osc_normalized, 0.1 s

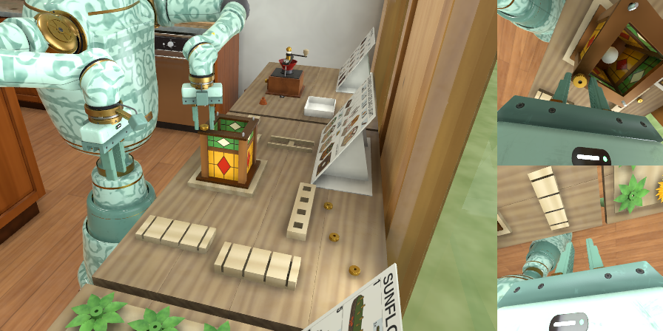R 299 -405 1043, 0 1 -100, 0 -100 -1, 24. L 358 -43 1000, 2 0 -100, 94 33 2, 33. Base. Camera 736 -993 1468, -21 83 -51, 97 26 3

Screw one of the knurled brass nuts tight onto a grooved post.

[0.000, 0.000, 0.000, 0.000, 0.000, 0.000, 0.57, 0.005, -0.002, 0.002, -0.003, 0.005, 0.337, 0.40, 0.000, 0.000, 0.000]
